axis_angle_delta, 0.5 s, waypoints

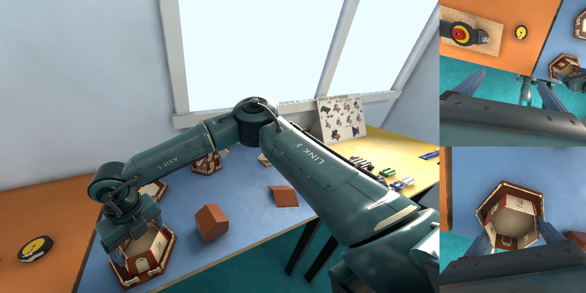R 381 73 46, 0 0 -100, 50 -87 0, 93. L 383 358 262, 0 0 -100, 1 -100 0, 110. Base. Camera 111 -35 450, 80 -33 -50, -38 -92 0

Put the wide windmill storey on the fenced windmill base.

right position: -0.1 -0.4 -2.2; rotation: -0.59 0.81 0.00 1.0; gripper: 8.2
left position: 0.1 0.0 0.0; rotation: 0.19 0.37 -0.91 0.6
base: 0.0 0.0 0.0
